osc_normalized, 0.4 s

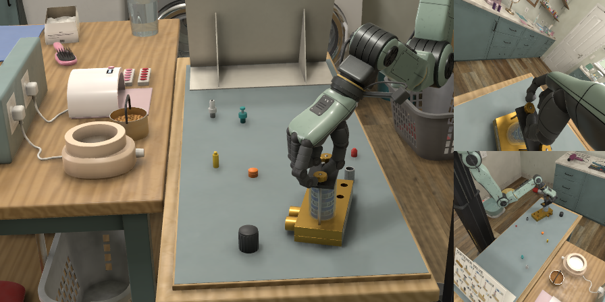R 545 325 142, 0 -2 -100, 99 17 0, 12, tips 14 34 129, 33 77 131, 8 54 84, -14 50 75. Base. Camera 1059 1447 808, -26 -86 -44, -95 31 -3

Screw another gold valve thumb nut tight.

[0.000, 0.000, 0.000, 0.000, 0.000, 0.000, 1.00, 0.026, 0.065, -0.009, -0.023, -0.063, -0.016, 0.000, 0.000, 0.000, 0.000, 0.000, 0.000, 0.000, 0.000, 0.000]
